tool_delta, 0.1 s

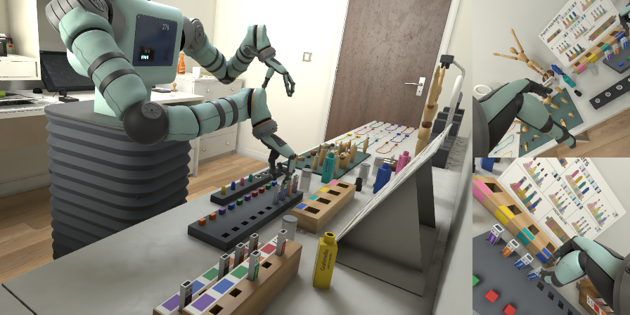R 142 304 846, 0 100 0, 83 0 -56, 9, tips 13 25 104, 13 54 106, 6 37 62. L 151 130 1239, 0 100 0, -91 0 40, 81, tips 13 10 103, 18 -89 104, 3 -90 105. Base. Camera 396, 3 29 96, 100 -10 0

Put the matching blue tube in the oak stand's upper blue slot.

R500500502500500500501t500500500i500500500m500500500 L500500500500500500500t500500500m500500500 B500500500
